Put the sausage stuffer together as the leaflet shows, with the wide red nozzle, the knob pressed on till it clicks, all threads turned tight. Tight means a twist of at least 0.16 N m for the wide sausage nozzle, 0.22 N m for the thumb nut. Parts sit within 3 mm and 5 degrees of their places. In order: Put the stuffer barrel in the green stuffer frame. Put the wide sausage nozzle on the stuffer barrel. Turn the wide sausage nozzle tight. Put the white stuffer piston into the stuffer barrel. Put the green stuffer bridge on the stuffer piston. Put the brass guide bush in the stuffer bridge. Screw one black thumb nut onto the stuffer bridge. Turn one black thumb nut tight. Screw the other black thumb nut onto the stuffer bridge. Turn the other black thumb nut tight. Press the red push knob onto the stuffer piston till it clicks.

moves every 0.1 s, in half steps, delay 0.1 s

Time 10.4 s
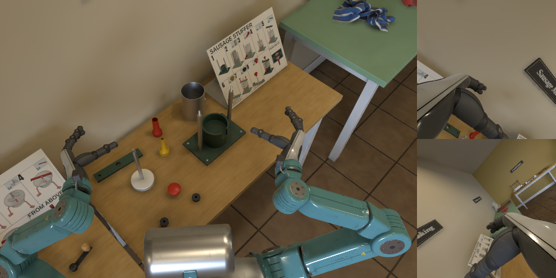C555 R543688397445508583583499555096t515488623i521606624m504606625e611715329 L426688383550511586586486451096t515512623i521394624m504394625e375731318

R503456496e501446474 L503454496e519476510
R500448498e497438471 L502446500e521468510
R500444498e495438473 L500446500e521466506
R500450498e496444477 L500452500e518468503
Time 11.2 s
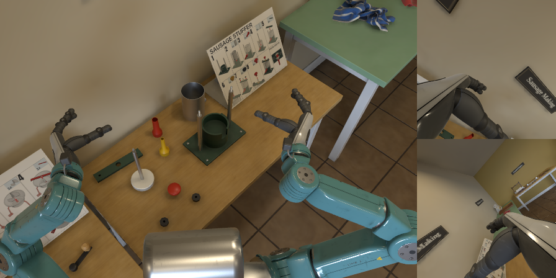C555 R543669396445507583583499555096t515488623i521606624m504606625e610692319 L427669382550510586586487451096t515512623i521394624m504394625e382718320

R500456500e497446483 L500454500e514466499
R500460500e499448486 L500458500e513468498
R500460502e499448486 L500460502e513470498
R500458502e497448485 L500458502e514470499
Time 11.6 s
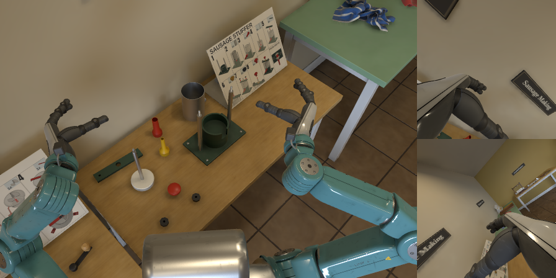C555 R543660396445507583583499555096t515488623i521606624m504606625e610681316 L427660382550510586586487451096t515512623i521394624m504394625e385711319

R500460502e498450487 L500462502e513470498
R500460502e498448487 L500460502e514470499
R500460502e498446487 L500460502e516470501
R500458502e496446487 L500458502e516468501
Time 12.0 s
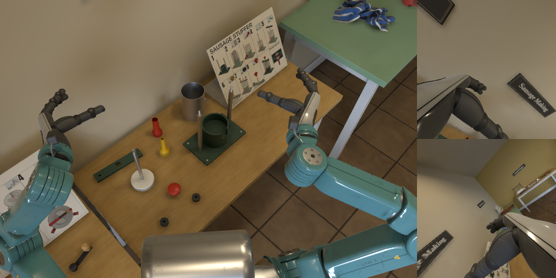C555 R543651397445507583583499555096t515488623i521606624m504606625e609670313 L427651383550510586586487451096t515512623i521394624m504394625e388705319

R500460502e496448489 L500460502e516470503
R500462502e496448491 L497462504e519474506
R499468504e497450493 L499468504e519478506
R499476504498500500500e499458494 L499478504e517486507
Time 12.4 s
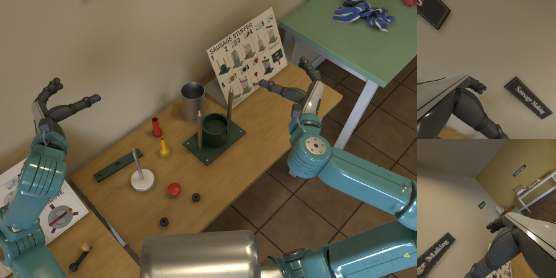C555 R543643397445507583583499555096t515488623i521606624m504606625e609659311 L426643383550510586586487451096t515512623i521394624m504394625e391699320

Re499474496 L500490502498500500500e518498512
Le514502511
R500500502 L500500502
hold
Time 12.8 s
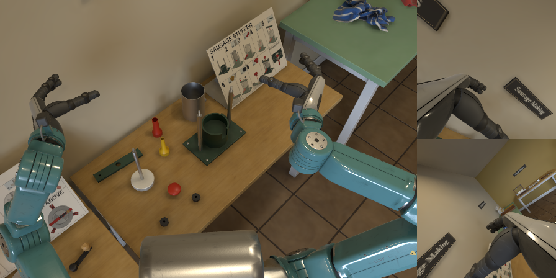C555 R543642398445509583583499555096t515488623i521606624m504606625e608656310 L426642384550511586586486451096t515512623i521394624m504394625e394699322

hold
hold
B500499501
B501496506
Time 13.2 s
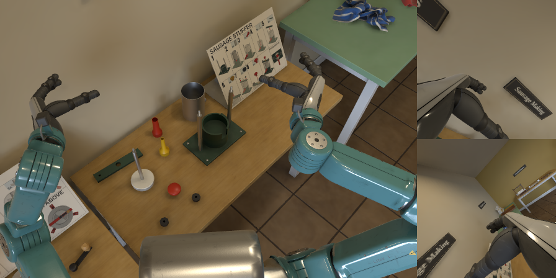C555 R542642398445508583583499555096t515488623i521606624m504606625e608656311 L426642384550511586586486452096t515512623i521394624m504394625e394699322

B502491516
B503484528
B505477539
B507471549
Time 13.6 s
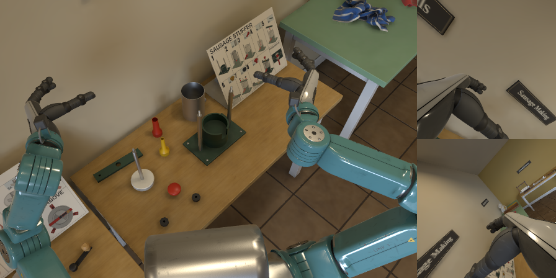C555 R538642404439508579579499562096t515488623i521606624m504606625e610656322 L423642380543511590590486458096t515512623i521394624m504394625e396699316

B508467557
B509463564
B510460570
B511457574
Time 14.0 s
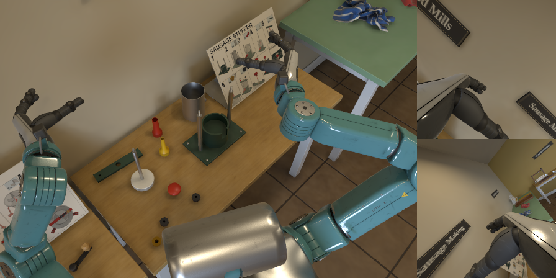C555 R524642418425508565566499576096t515488623i521606624m504606625e611656351 L416642373525511596596486476096t515512623i521394624m504394625e402699304

B512456577
B512456578
B512456578
B511457575
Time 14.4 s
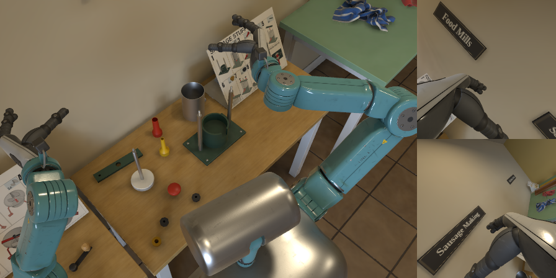C555 R504642431411509546546499589096t515488623i521606624m504606625e604656387 L410642362502511599599486500096t515512623i521394624m504394625e412699292

B510459571
B509462565
B508466559
B507471551
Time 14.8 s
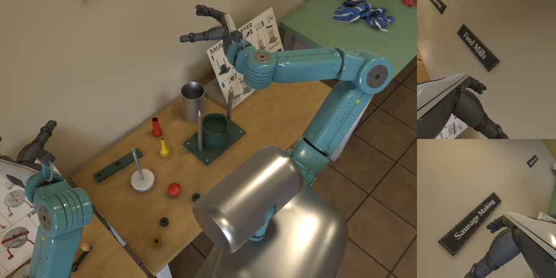C555 R486642438404508527527499596096t515488623i521606624m504606625e592656415 L407642351482511598597486520096t515512623i521394624m504394625e423699283

B506476542
B504482531
B502489520
B501495509
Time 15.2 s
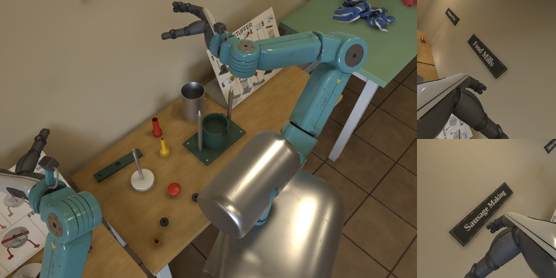C555 R475642440402508517517499599096t515488623i521606624m504606625e584656428 L406642346472511595595486529096t515512623i521394624m504394625e429699280

hold
hold
hold
hold
hold
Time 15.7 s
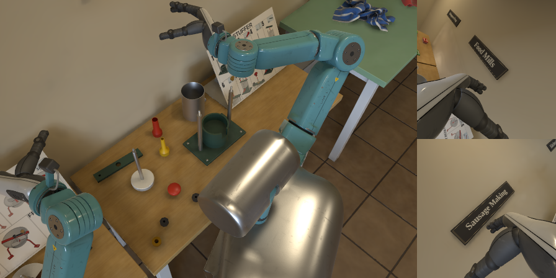C555 R475642440402508517517499599096t515488623i521606624m504606625e584656428 L406642345472511595594486530096t515512623i521394624m504394625e429699279

R498504500496498499500
R496512499490494500500
R494524501482490501500e507510507
R492534500473486503500e508514510
R491540494463482503500e510520514
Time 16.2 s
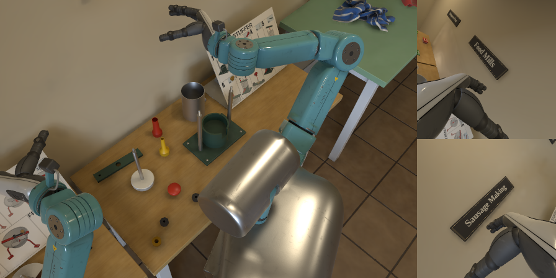C555 R474645440401509511512508599096t515488623i521606624m504606625e585658430 L406642346472511595594486530096t515512623i521394624m504394625e429699279

R488548488452478505500e511526518
R485550481444474508500e512532523
R485550473435470512500e511538527
R486546465426468515500e511542528
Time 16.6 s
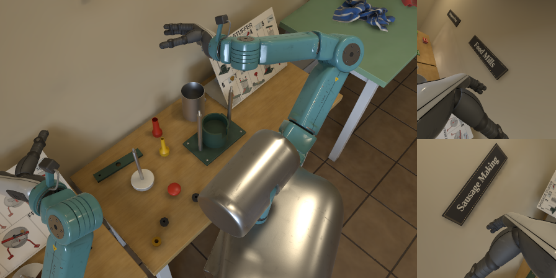C555 R471655436400504491494543590096t515488623i521606624m504606625e587664434 L406642345472511595594486530096t515512623i521394624m504394625e429699279

R488536457417466517500e511548530
R491520451408464522500e508552532
R493504452400464526500e504558533
R496486457391464528500e499562536
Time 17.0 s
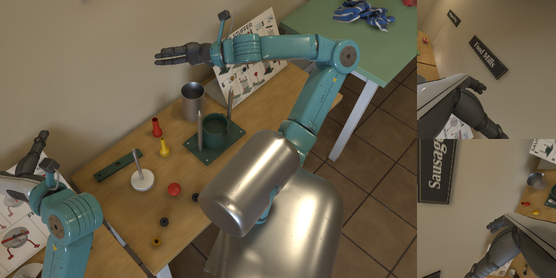C555 R469660426407477473467583544096t515488623i521606624m504606625e589674441 L406642346472511595594486530096t515512623i521394624m504394625e429699279

R500472469383466529500e493566537
R502460488376468530500e487568536
R502456511371472529500e481570535
R499460536367476524500e473570534
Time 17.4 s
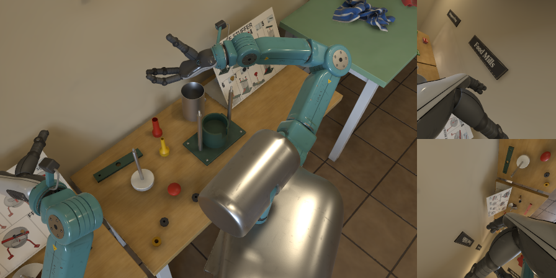C555 R470652422422439490447575460096t515488623i521606624m504606625e586688448 L406642346472511595594486530096t515512623i521394624m504394625e429699279

R493470560364480521500
R485490583361486517500
R474520595362490511500e454564528
R462554597364496501500e447566525
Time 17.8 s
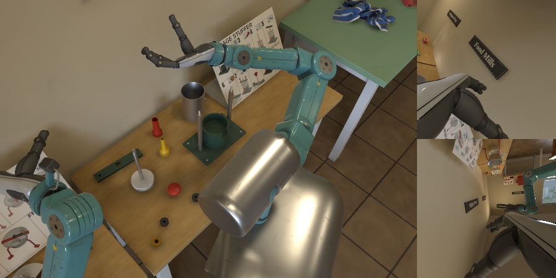C555 R468648438429445543449498414096t515488623i521606624m504606625e579701454 L406642346472511595594486530096t515512623i521394624m504394625e429699279

R448590584368498489500e441556523
R440622560376502479500e440548517
R440644527385502470500e437542513
R445660498394502460500e435534508
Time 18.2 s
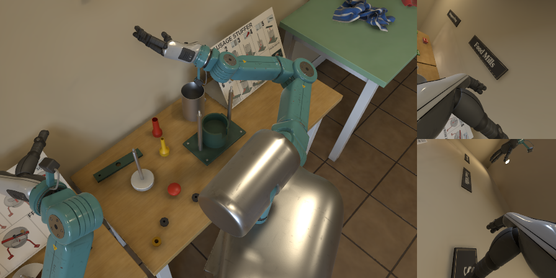C555 R457671454427507568446433449096t515488623i521606624m504606625e567712458 L406642346472511595594486530096t515512623i521394624m504394625e429699279

R455664469406502450500e434526506
R471660450419502444500e436524504
R486646443434504441500e440518503
R500628447446504441500e443514500
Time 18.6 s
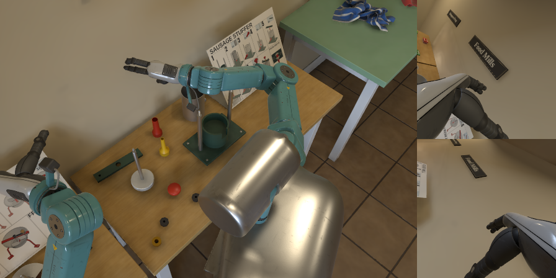C555 R449707446443569544422438495096t515488623i521606624m504606625e554717459 L406642345472511595594486530096t515512623i521394624m504394625e429699280

R507602461455504445500
R513582474463502448500
R515562486470500456500
R513548494472500462500
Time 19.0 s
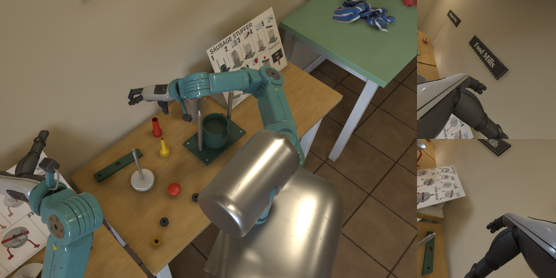C555 R452728438476595519404473511096t515488623i521606624m504606625e545719458 L406642346472511595594486530096t515512623i521394624m504394625e429699280

R513536498477500469500
R510526500482498476500e479510494
R509518498485498481500
R504512499490498488500
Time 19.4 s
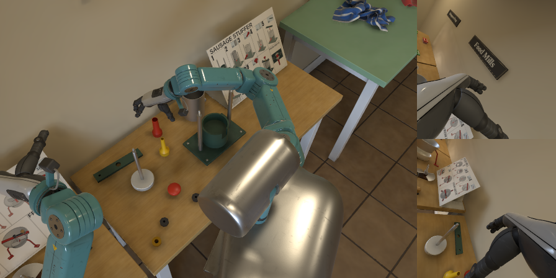C555 R455735437496600503401495513096t515488623i521606624m504606625e541721457 L406642346472511595594486530096t515512623i521394624m504394625e429699279

R502506498495500495500
hold
hold
hold
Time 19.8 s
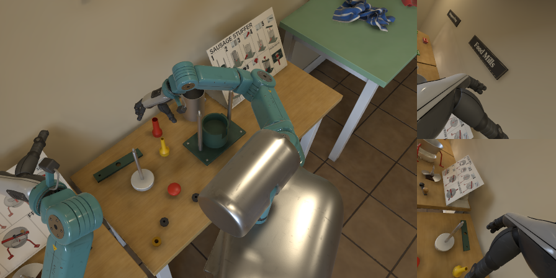C555 R456737436500600500401500513096t515488623i521606624m504606625e541721457 L406642346472511595594486530096t515512623i521394624m504394625e429699279

R507504518500500498500
R513508539500498498500
R515512564499496496500
R511518583497496493500
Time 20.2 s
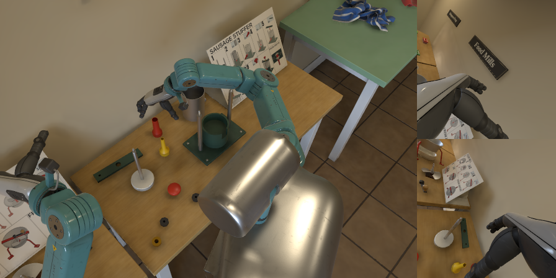C555 R458738443502600500401502511096t515488623i521606624m504606625e545720458 L406642345472511595594486530096t515512623i521394624m504394625e429699279

R509526595496496491500
R508532601493498493500
R513536602
R522536602498500498500
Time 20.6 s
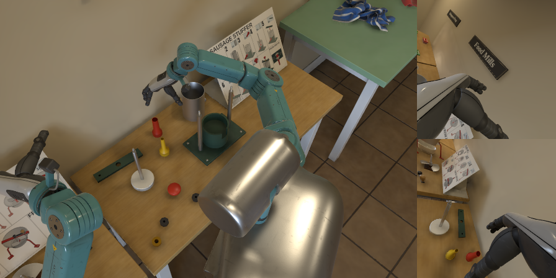C555 R461744464507600495401507509096t515488623i521606624m504606625e548721458 L406642346472511595594486530096t515512623i521394624m504394625e429699279

R532530602
R538528601500502502500
R543526596501502504500
R549526595503502505500
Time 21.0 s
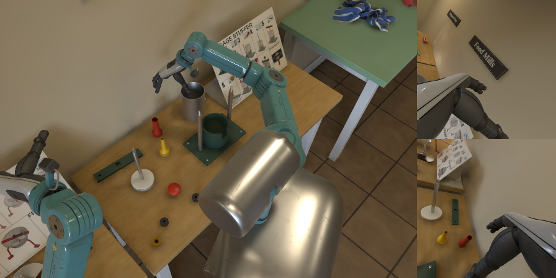C555 R468751484506600495401506509096t515488623i521606624m504606625e552721458 L406642346472511595594486530096t515512623i521394624m504394625e429699279

R554524592505502505500
R557526588507504505500
R552528579507504505500
R545534563506502503500
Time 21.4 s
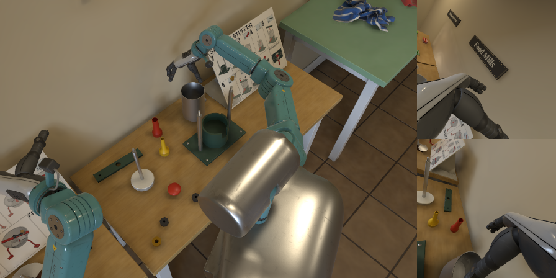C555 R480756502502600498401502512096t515488623i521606624m504606625e556720458 L406642346472511595594486530096t515512623i521394624m504394625e429699279

R532534545504502503500
R518530526
R508518512502500500500
hold
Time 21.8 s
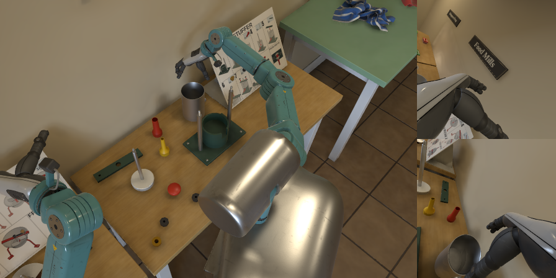C555 R484762509500600500401500512096t515488623i521606624m504606625e557722458 L406642346472511595594486530096t515512623i521394624m504394625e429699279

R500500500
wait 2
Rt500499500i500502500
Rt500493497i500508496m500504498
Rt500485492i500517490m500513492
Rt502481487i500521485m500519487
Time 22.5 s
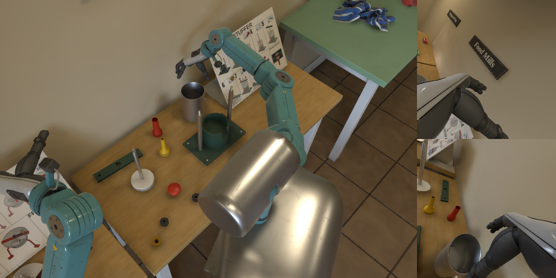C555 R484762509500600500401500512096t515483621i521609623m504609624e557722458 L406642346472511595594486530096t515512623i521394624m504394625e429699279

Rt504483486i500518486m500518486
Rt501490490i500511489m500512490
Rt498495495i500505495
hold
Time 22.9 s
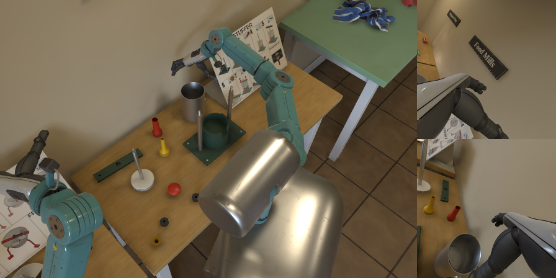C555 R484762509500600500401500512096t517465607i521630608m504629609e557722458 L406642346472511595594486530096t515512623i521394624m504394625e429699279

hold
R498520498t499505505i500492506m500495505e504500501
R494540497500498500500t500511509i500487510m500489509
R493552497t500511509i500487510m500488510
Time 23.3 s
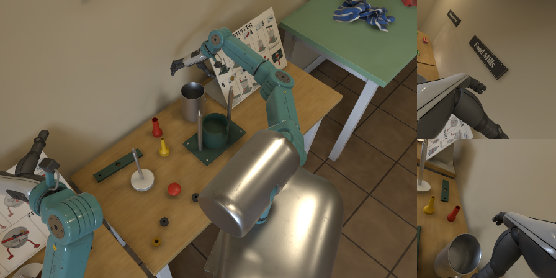C555 R484765509500600500401500512096t515466609i521626611m504628611e557722458 L406642345472511595594486530096t515512623i521394624m504394625e429699279

R493556495500496500500t500509507i500495504m500495504
R495558495i500499501m500498502
R495558495t500501500i500494502m500497500
R494550497502498500500t500494496i500498501m500497502
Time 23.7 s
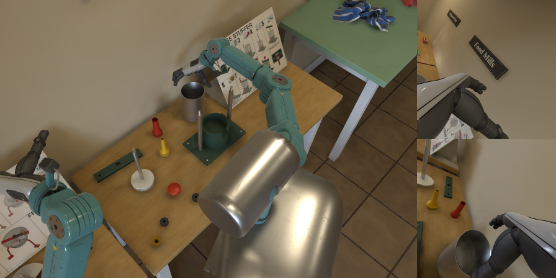C555 R483776508500600500400500510096t515477618i521618617m504619618e555727457 L406642346472511595594486530096t515512623i521394624m504394625e429699280

R496544497t500499499
R500536498t500505502i500500501m501500500
R500530500t500516506i500491503m500495500
R500520500t500501501i500501500m500500501
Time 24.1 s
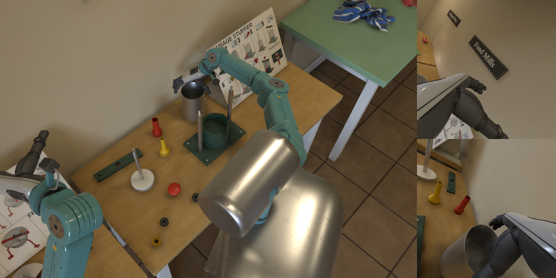C555 R482785507500600501400500509096t515478617i521615619m504616619e554730456 L406642346472511595594486530096t515512623i521394624m504394625e429699280

R500508500m500501501
Rt501494498i500505498m500502500
Rt500497499
Rt500499500
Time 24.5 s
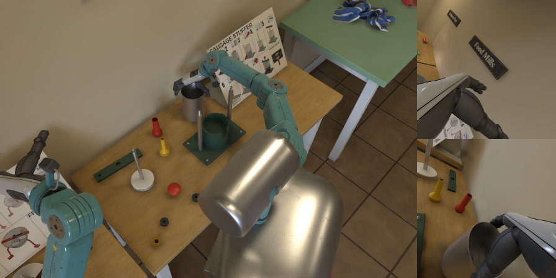C555 R482787507500600501400500509096t515477618i521616618m504616619e554731456 L406642346472511595594486530096t515512623i521394624m504394625e429699280

Rt500506503i500493504m500494504
Rt500512506i500488507m500488506
Rt500513506i500488506m500488505
Rt500501499i500488503m500488502
Rt500500499i500499500m500490501
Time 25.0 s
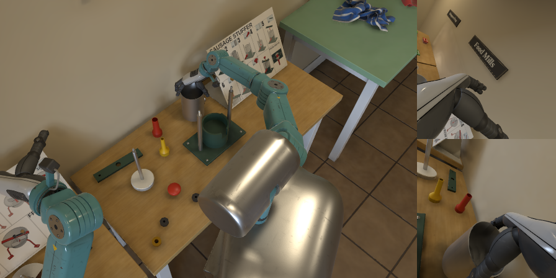C555 R482786507500600501400500509096t515482621i521610622m504605625e554731456 L406642345472511595594486530096t515512623i521394624m504394625e429699280

Rm500487500
Rt500501500m500499500
Rt500514504i500493502m500496500
Rt500529506i499483504m500492500
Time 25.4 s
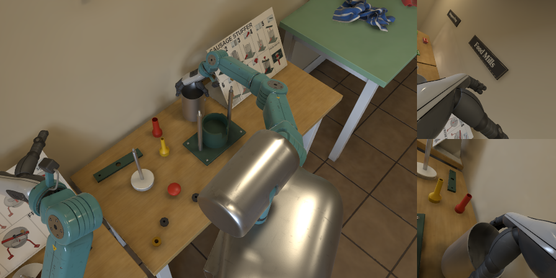C555 R482787507500600501400500509096t515482620i521608623m504598625e554731456 L406642345472511595594486530096t515512623i521394624m504394625e429699280

Rt501537504i499477504m500486500
Rt500533503m500484500
Rm500483500
hold
Rt500529503
hold
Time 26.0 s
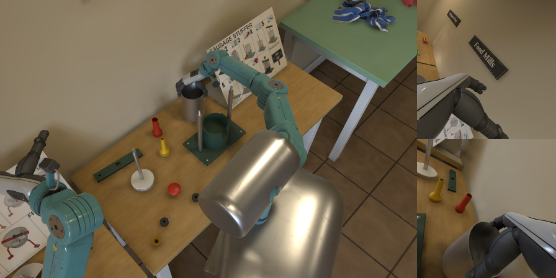C555 R483786507501600501400501509096t516490623i521603624m504600625e554730456 L406642345472511595594486530096t515512623i521394624m504394625e429699280

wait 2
Rt498529502i499480503
Re493514495
R498490500
R498472500t497527501i499477504m501479499
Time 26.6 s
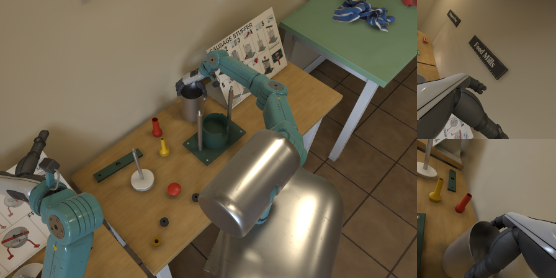C555 R482786507501600501400501509096t516493624i521605623m503602625e553732455 L406642346472511595594486530096t515512623i521394624m504394625e429699279

R498450500500502502500
R498434498498506502500
R499436496497514504500
R500448492495522505500t496525501i499476505
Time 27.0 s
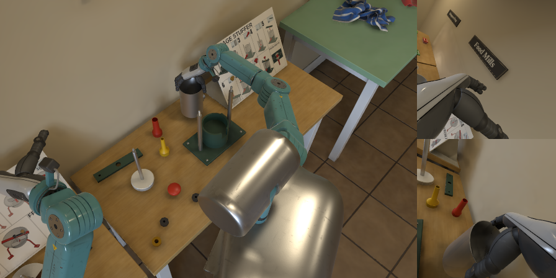C555 R482776507500600499401500514096t516493624i521606622m504603625e556728456 L406642346472511595594486530096t515512623i521394624m504394625e429699279

R501458486493528505500
R502460480491534506500
R502460476488536508500t497524501i499473505
R502458476488536510500
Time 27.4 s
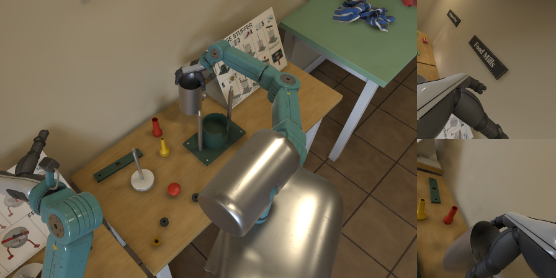C555 R482768503495600494407497536096t515493624i522607622m504603625e565722457 L406642346472511595594486530096t515512623i521394624m504394625e429699279

R505458474488534510500
R507456473488536508500
R509454471488536508500
R509454471488536508500
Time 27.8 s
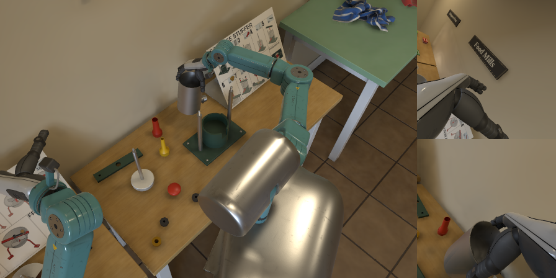C555 R483760498486598489419496559096t514493624i522607622m504603625e574712456 L406642346472511595594486530096t515512623i521394624m504394625e429699279

R514452470489536506500
R516450468491536506500
R520446467491536504500i498472505m502476500
R525444466491538502500
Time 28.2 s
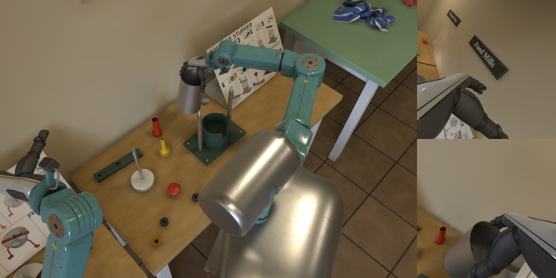C555 R486750491479597487437497578096t514494624i523607623m503603625e580698453 L406642346472511595594486530096t515512623i521394624m504394625e429699279

R531442465494538499500t499523502i497472505
R535442466497538495500i497473505
R537444466498536491500
R538450469498536487500t500523501i497473504
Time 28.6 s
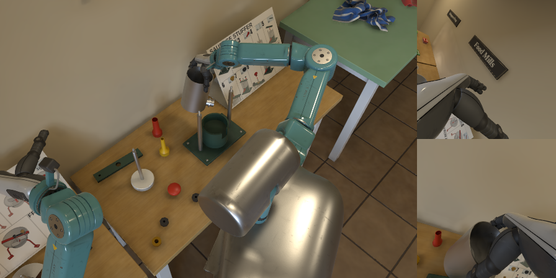C555 R493739484479597490461501592096t513492623i522606623m504603626e584686449 L406642346472511595594486530096t515512623i521394624m504394625e429699279

R538458470501536484500e498476491
R537468474503534482500
R533480476503534484500
R529490477501534484500
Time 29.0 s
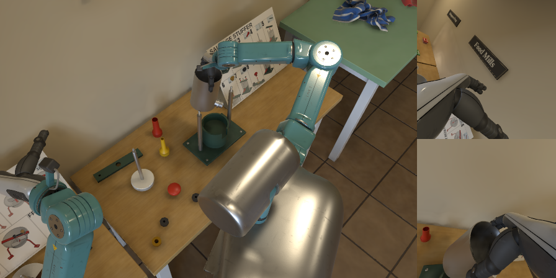C555 R500733479488599496485502599096t515493624i522606623m504603626e583681447 L406642346472511595594486530096t515512623i521394624m504394625e429699279

R524502478501534484500
R520510479501536486500
R515518483502536488500
R509526483501532492500
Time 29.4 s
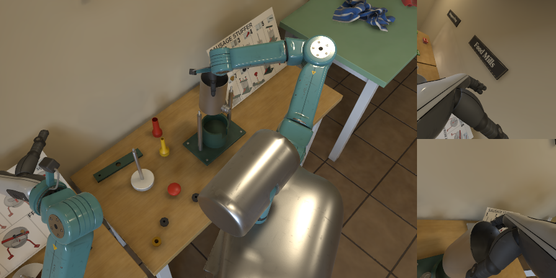C555 R505735475498600499511501599096t515493624i521606623m504603626e576677448 L406642346472511595594486530096t515512623i521394624m504394625e429699279

R506536489501526494500
R503544494499520496500
R502550498
R500554498500504500500
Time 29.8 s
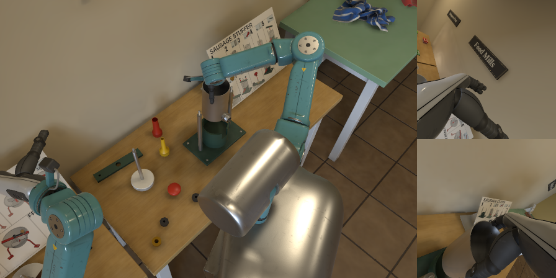C555 R506745473501600499525500597096t515493624i521606623m504603626e570677450 L406642346472511595594486530096t515512623i521394624m504394625e429699279

R500550498
R500540498
R500526498t498521501i498472505
hold
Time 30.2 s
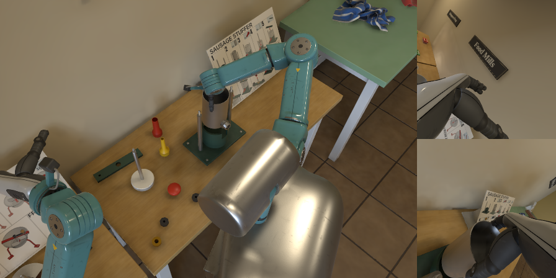C555 R506754473501600500526500597096t515493624i521606623m504603626e568681452 L406642346472511595594486530096t515512623i521394624m504394625e429699279

hold
hold
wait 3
R498496498
R499498494500498498500i498470504
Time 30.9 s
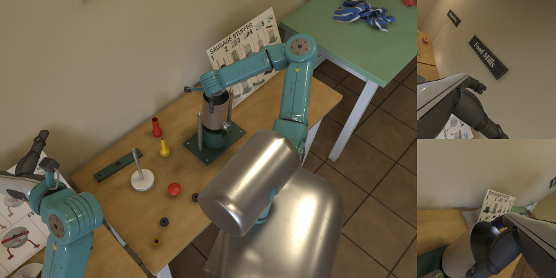C555 R506755473501600500526500597096t515493624i521607623m504603626e568681453 L406642346472511595594486530096t515512623i521394624m504394625e429699279

R498498491503498496500
R500498490503498496500
R500500492
R501504496
